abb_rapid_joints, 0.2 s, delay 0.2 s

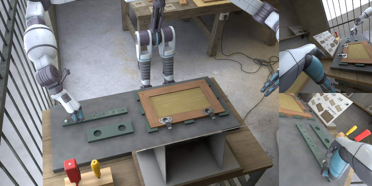R joints 78 88 -92 92 115 -36 -43, 553 -619 67, -1 -1 -100, 86 50 -1, 9, tips 25 37 133, 26 80 136, 9 54 93. L joints 53 53 -34 83 111 -68 -43, 712 318 191, -4 -42 -91, -55 76 -33, 119, tips 21 14 152, 30 -130 154, 6 -130 154. Torso joints 555. Base. Camera 1407 -522 1078, -67 18 -72, 26 96 0
T_ROB_R: MoveAbsJ [77.8,88.5,-91.5,92.4,114.6,-35.7,-43.3], vmax, fine, tool0;
T_ROB_R: g_MoveTo 9.4;
T_ROB_R: Set_thumb [24.6,37.0,133.1];
T_ROB_R: Set_index [25.9,79.6,135.6];
T_ROB_R: Set_middle [8.5,54.1,92.7];
T_ROB_L: MoveAbsJ [52.5,53.1,-33.5,82.9,111.0,-67.9,-43.2], vmax, fine, tool0;
T_ROB_L: g_MoveTo 119.0;
T_ROB_L: Set_thumb [21.4,13.5,151.9];
T_ROB_L: Set_index [29.9,-129.6,153.6];
T_ROB_L: Set_middle [5.8,-130.1,154.5];
Set_torso [555.3];
Set_base [0.0,0.0,0.0];

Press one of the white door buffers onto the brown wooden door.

T_ROB_R: MoveAbsJ [76.6,87.8,-91.9,91.6,115.5,-34.4,-44.6], vmax, fine, tool0;
T_ROB_R: g_MoveTo 9.9;
T_ROB_R: Set_thumb [24.6,37.1,133.1];
T_ROB_R: Set_index [25.9,79.5,135.6];
T_ROB_R: Set_middle [8.5,54.2,92.8];
T_ROB_L: Set_index [30.0,-129.6,153.6];
